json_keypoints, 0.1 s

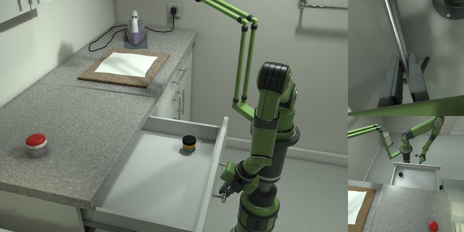R 241 39 20, 18 -40 -90, -64 64 -41, 12. Camera 784 638 844, -42 -73 -54, -87 50 0
{"arm": {"points": [218.9, 86.2, 127.9, 250.9, 28.4, 26.4, 230.6, 48.8, 13.3]}}

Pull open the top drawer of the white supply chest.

{"arm": {"points": [219.8, 85.8, 127.3, 247.6, 32.3, 23.0, 234.7, 45.2, 14.9]}}
